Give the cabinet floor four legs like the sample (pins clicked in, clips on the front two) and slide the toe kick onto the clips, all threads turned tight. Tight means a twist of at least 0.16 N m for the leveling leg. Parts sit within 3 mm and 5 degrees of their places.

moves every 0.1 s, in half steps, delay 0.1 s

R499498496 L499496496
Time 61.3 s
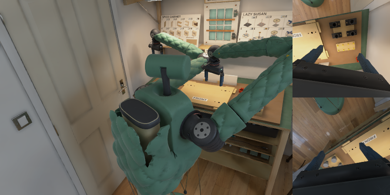C531 R589672553500600500443500582110e649587446 L504663682500600500444500583110e583645594

L487490485e503482491
L472482469502500499500e506440473
L453468448505500496500e502392458
L439460431505502496500e494372452
L430456421505502496500e491402463
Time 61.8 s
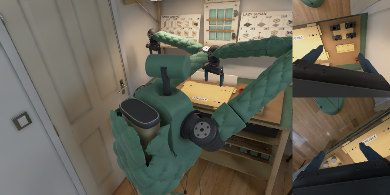C531 R589672553500600500443500582110e649587446 L496658673502600502444499583110e583624587

L427458420506502498500e491442478
L430462423504502499500e492466488
L433462424504502499500e491468490
L431462419504500499500e489466491
L430462415505500496500
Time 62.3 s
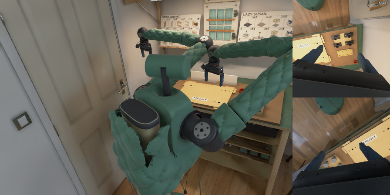C531 R589672554500600500443500582110e649587447 L479650656504600506445497583110e579612583

L431462410505502496500
L431462412505502496500
L433466412504502499500e480458489
L434468414504500499500e478454488
L438468412503500497500e475452487
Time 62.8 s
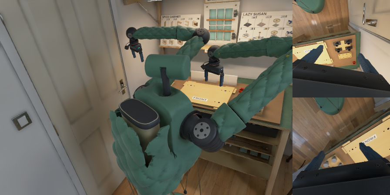C531 R589672553500600500443500582110e649587446 L462641634508599511446495584110e573598581

L438468412503502497500e473452487
L438470408505502496500e472452483
L438472406506502498500e469450482
L440472406504500499500e467450481
L442474407503500497500e466450479
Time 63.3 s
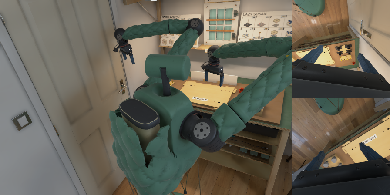C531 R589672553500600500443500582110e649587447 L446635611511598516447492584110e562581578

L442476405503502497500e461450476
L444478404506502498500e460450472
L445478404506502498500e462450470
L447480401503500497500e461462489
L449482401503500497500e458466492
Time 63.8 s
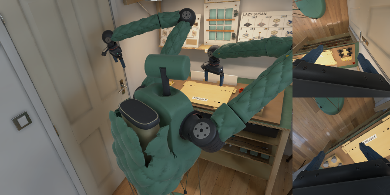C531 R589672553500600500443500582110e649587447 L432630587514597520448490585110e548564571

L451484402503502497500e458460477
L452484400504502499500e454452460
L451484396506502498500e452452454
L455488395e453458450
L457490394503500497500
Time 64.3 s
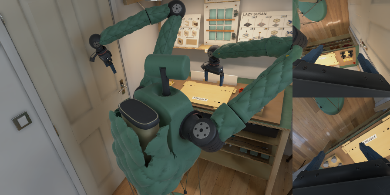C531 R589672553500600500443500582110e649587447 L419627562517596524448488585110e532549563

L461492399503500497500
L462494403503502497500
L467496414504502499500e465474446
L473496427504502499500e475480451
L483496445e486490469
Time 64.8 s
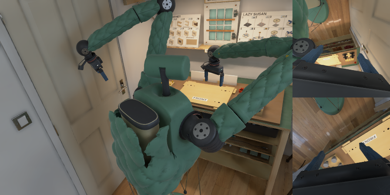C531 R589672553500600500443500582110e650588447 L410626538519594528449486585110e516538547

L488496460e495496483
L494498479500500500500
L495498491
hold
hold
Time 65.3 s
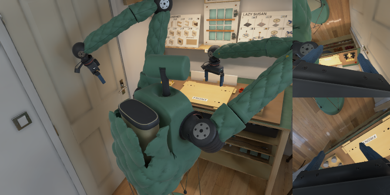C531 R590672553500600500443500582110e650588447 L408626531520594528449485585110e511535541

hold
hold
hold
L498496494
hold
hold
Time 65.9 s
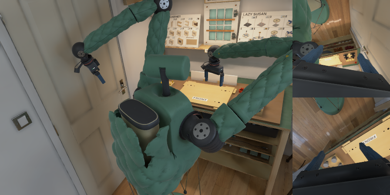C531 R589672553500600500443500582110e650588447 L408626531520594528449485585110e511535541

hold
B500502503
B502508514
B504517529
B505525543
B505533556
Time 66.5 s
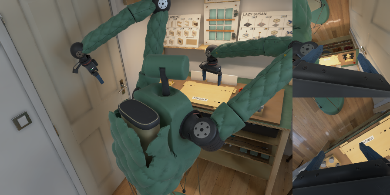C531 R585672559500600500440499580110e649588456 L404625529519594529446485583110e506535545

B506540567
B507543572
B507545577
B507544574
B506542571
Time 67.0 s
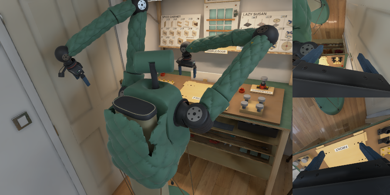C531 R548672597500600500423500564110e635587511 L379626526512594532428486568110e476535563

L502496493 B506538563
B505531554
B504523539
B503515525
hold
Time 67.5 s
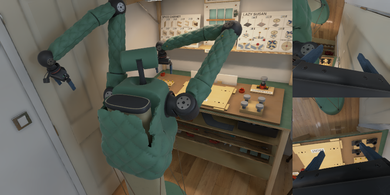C531 R509672622501600500411501546110e613588555 L359626517505594534415486551110e447535573

hold
hold
hold
hold
hold
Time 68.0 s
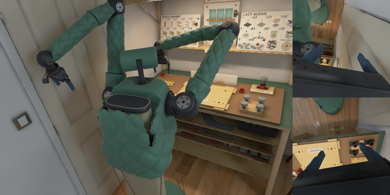C531 R507672623500600500411500545110e610588559 L359625515504594534414485550110e443535574

hold
hold
hold
hold
R501504498 L501504496
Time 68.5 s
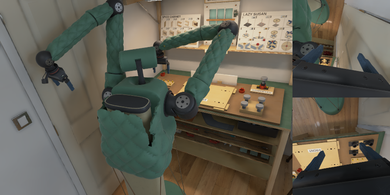C531 R506672623500600500411500545110e610588559 L358625516504594534414485550110e444535574

R499518498e502524506 L499518498e508524512
R499534498e501542504 L499536498e510542512
R499548498e502554506 L499550498e508554512
R499550498e502556508 L501552498e505550511
R501548496e502552506 L501548496e505548511
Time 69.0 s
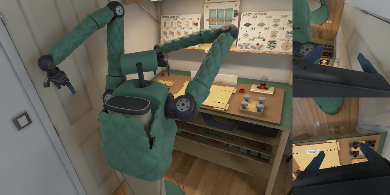C531 R506679623500600500411500545110e610594560 L358632516504594534414485550110e443541574

R501540496e501548504 L501540496e510548512
R501538496e501548502 L501538496e510548512
R499534498e501546502 L501536496e512548513
R499526498e500542500 L499526498e515548514
L499510498
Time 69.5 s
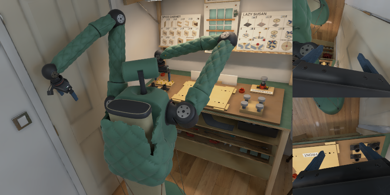C531 R506691623500600500411500545110e610607559 L358645515504594534414485550110e443554574

hold
hold
R501500496
hold
R500496500500504500500
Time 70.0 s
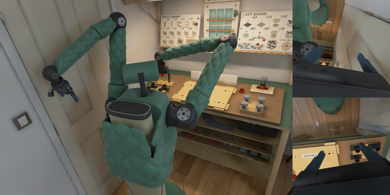C531 R506692623500600500411500545110e610608559 L358645515504594534414485550110e444555574

R500484506500512500500
R499482511500522500500
R497496518500530500500
R496514522500536500460e479492513
R495522525500538500460
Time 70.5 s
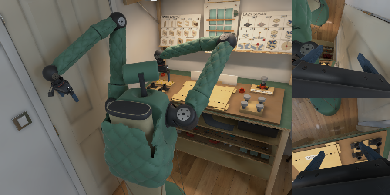C531 R506690626500600500418500557110e609606559 L358645516504594534414485550110e444555574

R495522525502538499460
R496526522502538499460
R496526520500538500469
R498526521500538500500e479498519
R496524522502536499500e476496518
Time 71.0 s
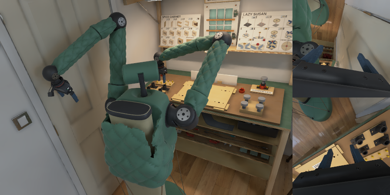C531 R505697632500600499442501582052e603604563 L358645516504594534414485550110e444555574

R496524522502538499500e476498518
R496524522500538500500e479502519
R498522521500538500500e477500520
R496524522502538501500e477500520
R498524521502538499500e477502520
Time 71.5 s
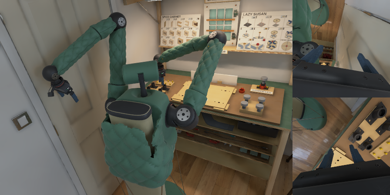C531 R504704639500600499473501596052e596602567 L358645516504594534414485550110e444555574

R496524522500538500500e474504523
R496524522500538500500e475504520
R496524522502536499500e475504520
R498524521502538499500e473504521
R498522521501538502500e473504521
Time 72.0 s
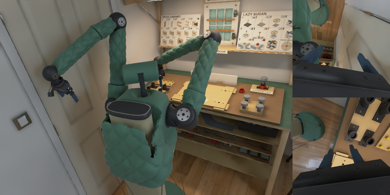C531 R503712646500600500510500600052e588601572 L358645516504594534414485550110e444555574

R496524522501538502500e472506523
R496524522500538500500
R497526524502538499500
R496526522502536499500
R496524522502532499500
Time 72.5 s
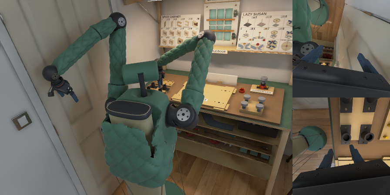C531 R502718652500600500540500592052e582601576 L358645516504594534414485550110e444555574

R498522521500524500500
R500520519500514500500
R500514513
R499506504
R500500500
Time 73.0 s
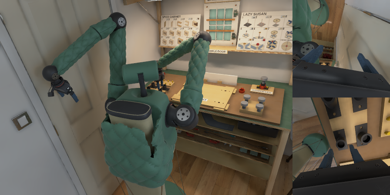C531 R501725658500600500556500583052e577604581 L358645516504594534414485550110e444555574

hold
hold
hold
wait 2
R501496496
R501494496
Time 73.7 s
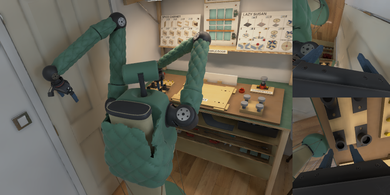C531 R501725658500600500556500583052e577604581 L358645516504594534414485550110e444555574

R501494496
hold
hold
R496518499e492514515
R492538502e487524525
R494548502e488530529
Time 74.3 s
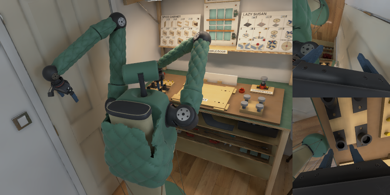C531 R501726658500600500556500583052e576604581 L358645516504594534414485550110e444555574

R498544499e493528525
R501534498e496524520
R501522496e498520515
R501508498e499514511
hold
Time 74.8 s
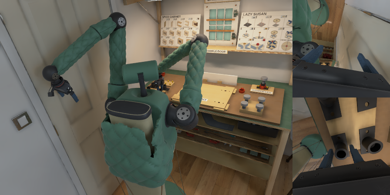C531 R500737658500600500556500583052e574609586 L358645516504594534414485550110e444555574

hold
R501498498500500500460
R501498498500500500460
R501498498500500500460
R501496498500500500490
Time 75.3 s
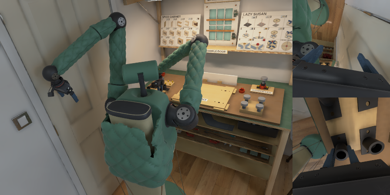C531 R500737658500600500556500583035e574609586 L358645516504594534414485550110e444555574

R501496496500500500490
R499496496501500502490
R499496498
R501498498500500500500
hold
hold
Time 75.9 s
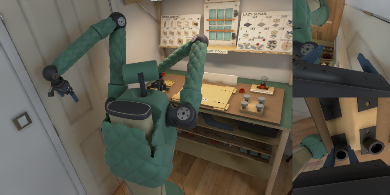C531 R500737658500600500556500583035e574609586 L358645516504594534414485550110e444555574

hold
R501478498
R505460494
R530456482
R559466467e549482462
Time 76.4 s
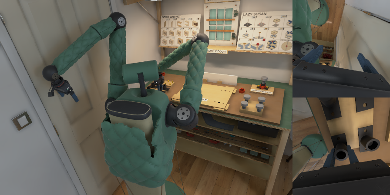C531 R502732657500600500556500583035e577606583 L358645516504594534414485550110e444555574

R585478455e565484453
R594490450e569490452
R600498451e573496451
R596498452e576504447
R595498450e601528446
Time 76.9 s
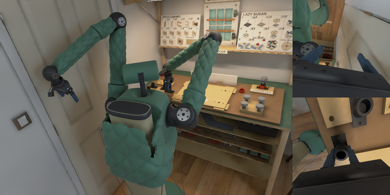C531 R523729647500600500556500583035e591602571 L358645515504594534414485550110e444555574

R594498450e620552442
R594498452e616556441
R587498455e599554442
R572498461e588554446
R555498468e564542457
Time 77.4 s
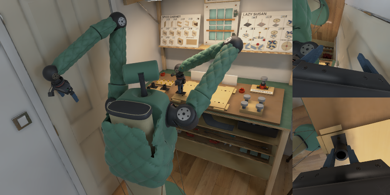C531 R546729635500600500556500583035e617611555 L358645515504594534414485550110e443555574

R537498478
R521498487
R510498493
hold
hold
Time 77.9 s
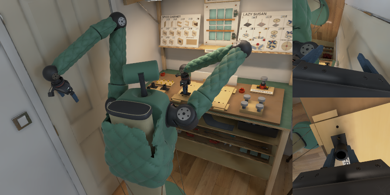C531 R554729631500600500556500583035e627616547 L358645515504594534414485550110e443555574

hold
hold
hold
R498498499
R496498499
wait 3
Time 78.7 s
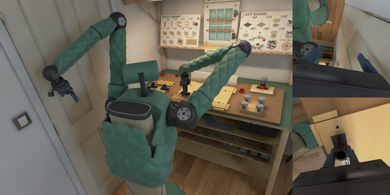C531 R554730631500600500556500583035e627616547 L358645515504594534414485550110e443555574

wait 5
R506496525
R514496552
R518498566e488520535
R519498563
R515496548
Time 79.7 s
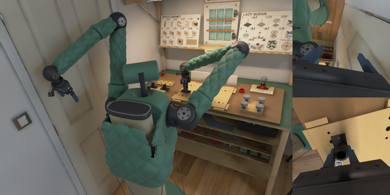C531 R557730642500600499556501583035e626619551 L358645516504594534414485550110e444555574

R507496529
R502496512
hold
hold
hold
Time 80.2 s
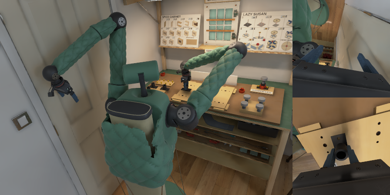C531 R558729648500600500556500583035e624620554 L358645515504594534414485550110e443555574

hold
hold
hold
hold
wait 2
R483500480
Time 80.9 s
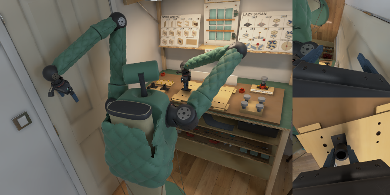C531 R559730648500600500556500583035e624620554 L358645515504594534414485550110e443555574

R465502462
R456502451e490486501
R455504449
R465506461
R477512474
